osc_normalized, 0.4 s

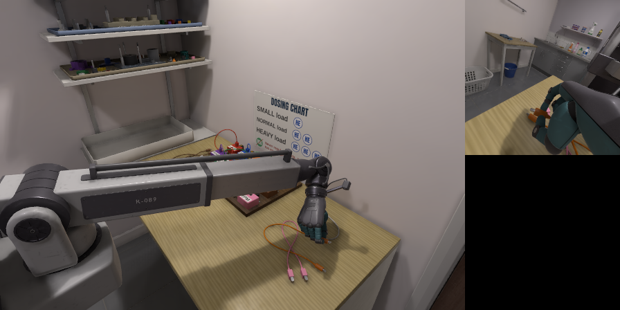R 608 -375 72, -6 -36 -93, -97 -18 13, 0, tips 18 36 105, 22 58 104, 7 32 70, -8 28 64, -17 31 56. Base. Camera 45 -591 693, 60 63 -49, 72 -70 -3

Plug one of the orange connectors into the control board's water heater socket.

[-0.069, 0.128, 0.269, 0.010, 0.237, 0.361, 1.00, 0.013, 0.052, -0.041, 0.010, -0.045, -0.037, 0.000, 0.000, 0.000, 0.000, 0.000, 0.000, 0.000, 0.000, 0.000, 0.000, 0.000, 0.000]
